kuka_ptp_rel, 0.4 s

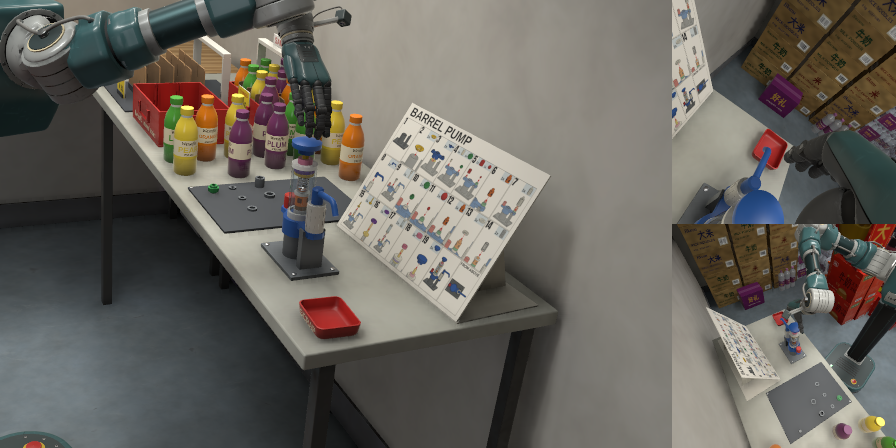R joints 126 43 -127 101 99 -110 155, 488 -278 278, 0 0 -100, -34 -94 0, 96, tips 15 -12 123, 21 105 124, 4 106 125, -13 106 122, -28 104 103. Torso joints 678. Base. Camera -603 -1378 763, 67 62 -40, 71 -70 11

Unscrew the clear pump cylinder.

PTP_REL {A1 -4.94, A2 -0.34, A3 -2.60, A4 1.45, A5 -2.82, A6 5.77, A7 3.40}
GRIP(79.4)
SET_thumb({thumb_x 0.2, thumb_y 8.6, thumb_z 0.3})
SET_index({index_x -0.1, index_y -7.4, index_z 0.4})
SET_middle({middle_x 0.1, middle_y -5.8, middle_z 0.0})
SET_ring({ring_x 0.1, ring_y -11.1, ring_z 0.1})
SET_little({little_x 1.0, little_y -8.5, little_z 3.8})
